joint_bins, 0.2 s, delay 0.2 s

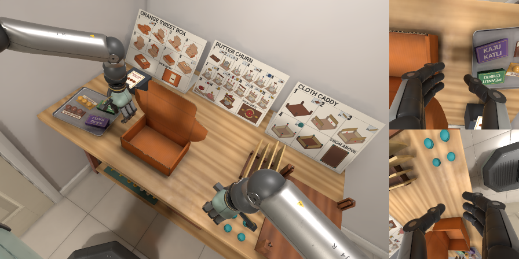R joints 111 56 -117 126 -66 -4 -10, 474 -235 169, 18 10 -98, -96 23 -16, 34, tips 0 -27 145, 23 25 147, 0 25 146, -23 25 146. L joints 97 37 -113 80 -72 9 43, 602 281 113, 0 -1 -100, 0 100 -1, 38, tips 0 29 145, 23 -27 147, 0 -27 146, -23 -27 146. Torso joints 765. Base. Camera 193 -162 828, 59 17 -79, 49 -85 19

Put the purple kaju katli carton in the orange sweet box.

128 128 128 128 128 128 128 68 128 128 128 128 128 128 128 128 128 128 128 128 138 144 115 140 133 131 44 86 128 130 128 128 126 128 128 126 128 128 126 127 128 128 128 128
